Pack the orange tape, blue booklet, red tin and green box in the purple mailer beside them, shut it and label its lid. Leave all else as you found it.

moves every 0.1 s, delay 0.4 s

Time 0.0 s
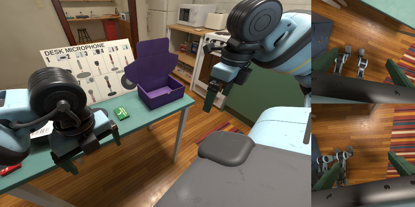C541 R547561326500600500575500566110e615541318 L458583291501600500575499567110e404537237 E458541

hold
R500498500 L500498500
R500492500e500493500 L500492500e501496500
R500484500e500486500 L500484500e502491499
R500478500e500481500 L500477500e503486499
R500479500501500501500e500481500 L500478500e503485499
R500481500e501481499 L500480500501500501500e502483498
R500483499e501481499 L500482500e502483498
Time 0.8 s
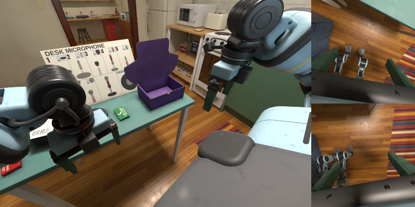C541 R547560326500600500575500566110e615542319 L458582291501600500575500567110e404537237 E458541

R500483499e501481499 L500483500e502484498
R500483500e501481499 L500483500e502484498
R500483500e501480499 L500483500e503483498
R500483500e501479498 L500483500e503482497
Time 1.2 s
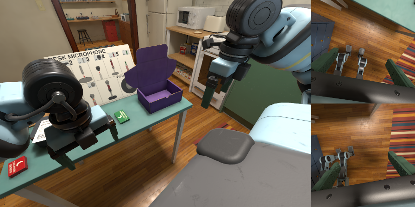C541 R545559328500600501575500566110e613540320 L456580293500600501575500567110e404538238 E458541

R500482500e502478498 L500482500e503481497
R500481500e502477497 L500482500e504481497
R500482500e503475497 L500482500e504480496
R500481500e503472496 L500481500e505478495
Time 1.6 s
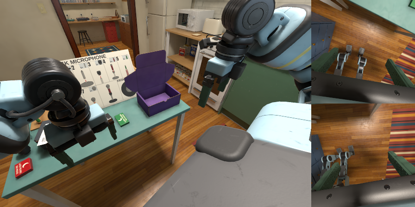C541 R543559330500600501575500566110e612539321 L454580295500600501575500567110e403538239 E458541

R500483500e504470495 L500484500e506479494
R499489500499500499500e504473494 L500492499499500499500e505485495
R499497501e502484497 L500500500e503496498
Re500496498 L500503500
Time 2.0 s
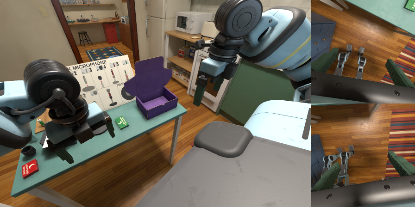C541 R541561333500600501575500566110e610540323 L451582298500600501575499567110e402541241 E458541

hold
L500497500500500500500
R500499499
L500499500 E502500
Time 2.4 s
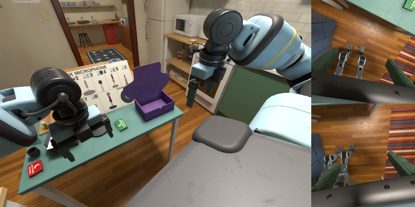C541 R538566337501600500575500566110e609538325 L449588301501600500575499567110e401543242 E458541

E519498
E548494
E581489
E605486
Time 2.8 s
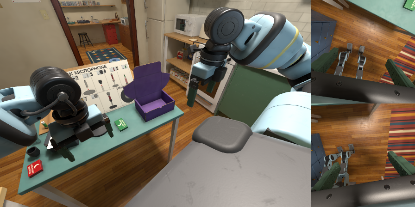C541 R538565336501600500575500566110e609537325 L449587301501600500575499567110e401543242 E458541

E611485
E597487
E565491
hold
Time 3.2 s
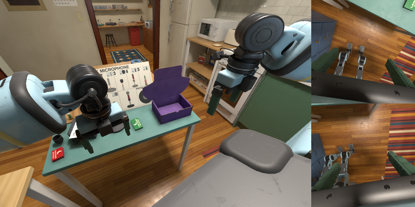C539 R560566325500600500587500549110e627538298 L465587310501600500587499549110e406543263 E471539

hold
hold
hold
hold
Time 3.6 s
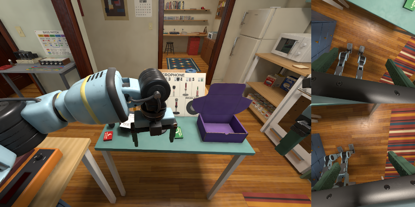C536 R591567294500600500599500512110e643539244 L498588315501600499599499513110e425544294 E493536

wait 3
L500500499499499499500
L501500497498499498500
L501501495497498497500e496500500
L502501493495497496500e495500499
L502500491493496495500e494502499
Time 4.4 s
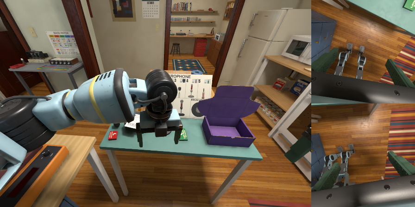C536 R593567291500600500600500509110e644539240 L500588315501600499600499510110e427544296 E494536

L503499490492495494500e492503499
L504501488491494493500e491505499
L504498487490493492500e489504498
L505496485488492491500e489504498
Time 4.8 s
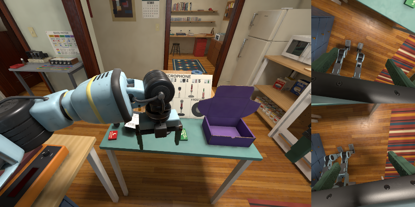C536 R593567291500600500600500509110e644539240 L501589313505600495599496513110e426545296 E494536

L505495484486491490500e487506497
L506492484484489490500e485506497
L506489483483488489500e485506496
L506487483482487489500e482508495
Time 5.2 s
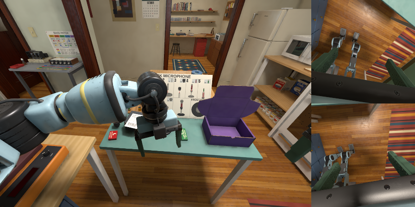C536 R593567291500600500600500509110e644539240 L502588308516597483597488523110e422546295 E494536

L506481485480486489500e483506495
L506480486478486489500e484508495
L505475488476485488500e481508493
L504471491474484488500e480509492
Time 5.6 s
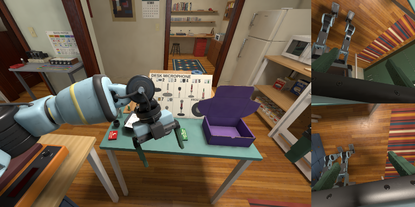C536 R593567291500600499600500509110e644539240 L505585301534588465589482541110e416549294 E494536

L502468495473483489500e479509491
L500465499471482489500e479509490
L498463503469482489500e478509488
L495461509467482490500e478509487
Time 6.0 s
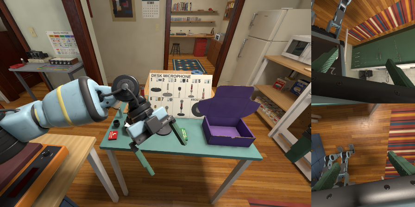C536 R593567291500600500600500509110e644539240 L508576295556566451575485565110e408552291 E494536

L491461515465482490500e478509487
L487462521464482490500e478509485
L483463526463483490500e478509484
L479464531461484490500e478507483
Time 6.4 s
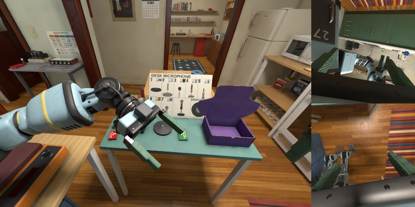C536 R593567291500600500600500509110e644539240 L508561295578533447553508584110e399555287 E494536

L475472536459484490500e478508482
L470475539459485490500e478507480
L466482542457485489500e478507479
L462489543456486489500e479506478
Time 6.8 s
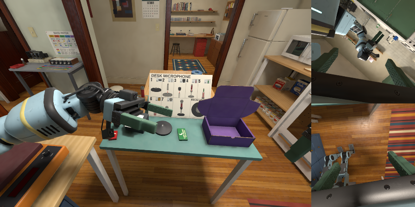C536 R593567292500600500600500509110e644539240 L503545303593496463534547582110e389558281 E494536

L459496543456488488500e480505478
L457502542457489488500e481503478
L457512541455488488500e481502477
L459519539455487490500
